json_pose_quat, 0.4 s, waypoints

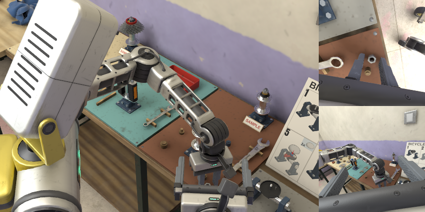R 373 -93 391, 25 97 -8, 97 -24 3, 110. L 449 151 21, 0 0 -100, -99 -11 0, 33. Base. Camera 188 -624 1035, 11 74 -66, 99 -16 -1
{"right": {"position": [0.373, -0.093, 0.391], "rotation": [0.408, -0.574, -0.460, -0.541], "gripper": 0.110}, "left": {"position": [0.449, 0.151, 0.021], "rotation": [0.001, 0.747, -0.665, -0.001], "gripper": 0.033}, "base": [0.000, 0.000, 0.000]}

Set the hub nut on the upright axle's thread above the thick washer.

{"right": {"rotation": [0.407, -0.573, -0.461, -0.541]}, "left": {"position": [0.449, 0.151, 0.014], "rotation": [0.000, 0.747, -0.665, -0.001]}}
